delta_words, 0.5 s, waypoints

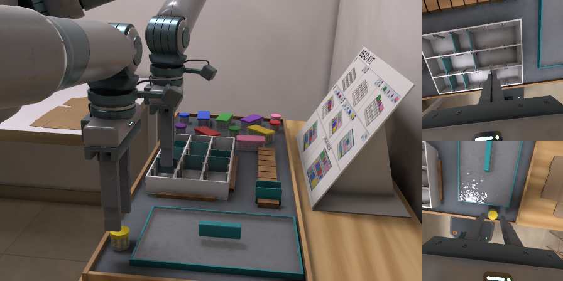R -133 371 645, 0 100 0, -10 0 -99, 45. L -79 387 907, 0 100 0, -9 0 -100, 1. Camera 1228, 1 35 94, 100 -4 0

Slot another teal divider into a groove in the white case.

R right 0 L down 7 near 1 tipaway 0 open 15
